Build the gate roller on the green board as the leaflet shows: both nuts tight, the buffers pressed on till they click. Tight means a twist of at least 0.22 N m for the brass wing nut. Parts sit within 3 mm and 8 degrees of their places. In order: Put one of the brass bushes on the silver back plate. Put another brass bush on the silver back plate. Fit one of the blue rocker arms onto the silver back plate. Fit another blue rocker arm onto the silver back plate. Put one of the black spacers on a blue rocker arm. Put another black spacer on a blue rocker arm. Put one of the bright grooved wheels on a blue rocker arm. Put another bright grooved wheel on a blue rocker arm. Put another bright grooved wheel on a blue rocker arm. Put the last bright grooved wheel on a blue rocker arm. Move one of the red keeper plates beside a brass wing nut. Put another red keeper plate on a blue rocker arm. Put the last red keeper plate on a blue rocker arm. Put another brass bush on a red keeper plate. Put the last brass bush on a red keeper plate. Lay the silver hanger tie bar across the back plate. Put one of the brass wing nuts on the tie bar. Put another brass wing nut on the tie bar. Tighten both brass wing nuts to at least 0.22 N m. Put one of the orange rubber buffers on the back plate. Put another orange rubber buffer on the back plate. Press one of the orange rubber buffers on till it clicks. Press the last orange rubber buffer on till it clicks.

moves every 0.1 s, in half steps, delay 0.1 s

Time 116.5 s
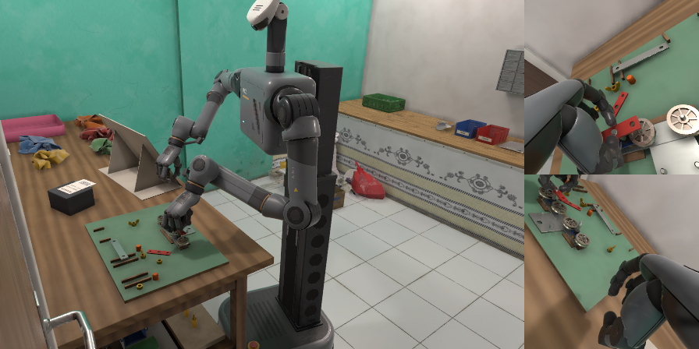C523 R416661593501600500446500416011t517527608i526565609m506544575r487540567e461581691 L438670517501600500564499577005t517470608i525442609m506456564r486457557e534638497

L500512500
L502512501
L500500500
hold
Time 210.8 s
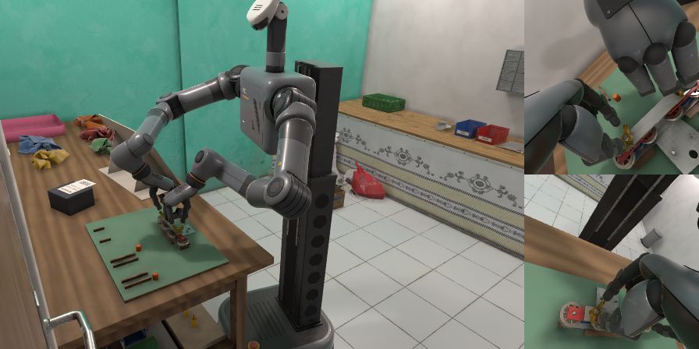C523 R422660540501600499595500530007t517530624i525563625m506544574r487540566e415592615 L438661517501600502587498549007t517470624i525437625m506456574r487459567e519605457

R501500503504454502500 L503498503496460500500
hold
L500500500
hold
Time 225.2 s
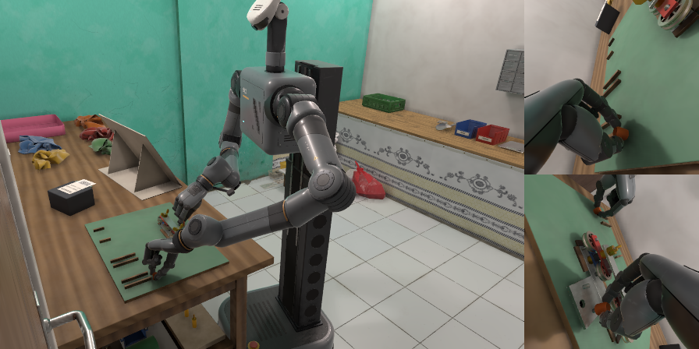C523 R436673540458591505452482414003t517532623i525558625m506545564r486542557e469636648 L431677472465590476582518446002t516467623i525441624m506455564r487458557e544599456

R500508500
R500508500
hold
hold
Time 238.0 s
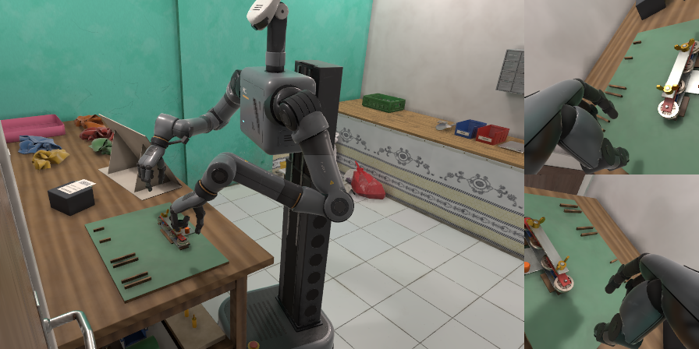C523 R407652566501600500451501413028t517516623i526577625m506544575r487540567e453616668 L451652491500600500600500500028t517484624i526423625m506456575r487460567e557633499

hold
hold
hold
hold
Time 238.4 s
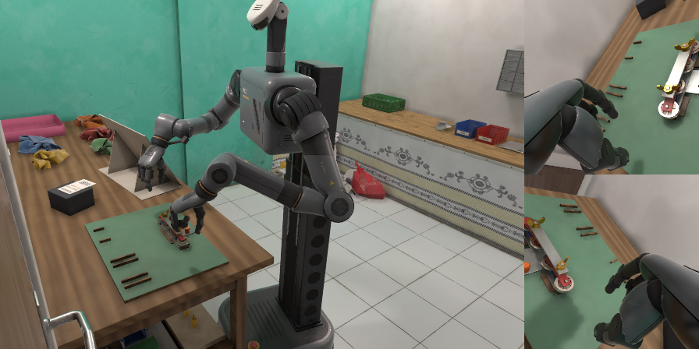C523 R407652566501600500451501413028t517516623i526577625m506544575r487540567e453616668 L451652491500600500600500500028t517484624i526423625m506456575r487460567e557633499

hold
hold
hold
hold
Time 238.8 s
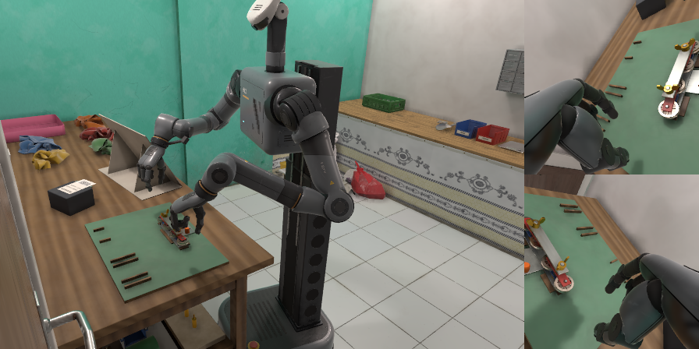C523 R407652566501600500451501413028t517516623i526577625m506544575r487540567e453616668 L451652491500600500600500500028t517484624i526423625m506456575r487460567e557633499

done
